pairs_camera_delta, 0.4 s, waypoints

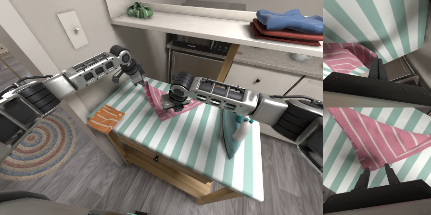R 48 6 567, -8 37 92, 96 -23 18, 43. L -99 -129 645, 27 33 91, -36 -84 41, 2. Base. Head 9 49. Camera 1353, 0 -66 -75

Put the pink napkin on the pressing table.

R: position x=-2 y=+4 z=+17 rotation rx=-2.8 ry=-14.1 rz=-15.9 grip=-3 | L: position x=+0 y=+0 z=+0 rotation rx=+0.0 ry=+0.0 rz=-0.1 grip=-2 | base forward=+0 left=+0 turn_left=+0.0
